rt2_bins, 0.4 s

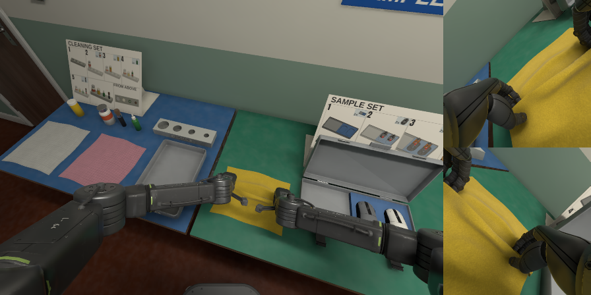R 421 -198 12, 0 0 -100, 96 -29 0, 11, tips 13 33 104, 18 55 105, 3 58 105, -11 51 102, -23 51 92. L 479 -33 13, 0 0 -100, -96 28 0, 14, tips 13 -26 104, 18 -56 105, 3 -50 105, -11 -44 102, -23 -43 92. Base. Head 0 52. Camera 127 -1 728, 61 0 -79, 0 -100 0

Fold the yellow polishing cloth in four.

0 128 128 128 128 128 128 253 128 129 128 128 127 127 128 128 128 128 128 128 128 128 128 128 128 128 128 128 128 255 129 122 125 127 133 127 128 131 127 128 129 128 128 129 128 128 128 128 128 128
